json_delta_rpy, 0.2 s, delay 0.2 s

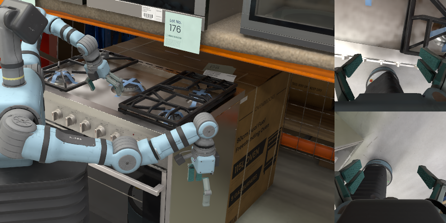R 552 -212 889, 0 0 -100, 0 -100 0, 120. L 322 393 977, 32 25 -92, 79 -60 12, 120. Camera 193 -1318 1719, 20 88 -44, 98 -20 4

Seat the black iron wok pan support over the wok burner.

{"left": {"position": {"x": 35.9, "y": 21.0, "z": 13.4}, "rotation": {"roll": -4.1, "pitch": -11.0, "yaw": 14.0}}}
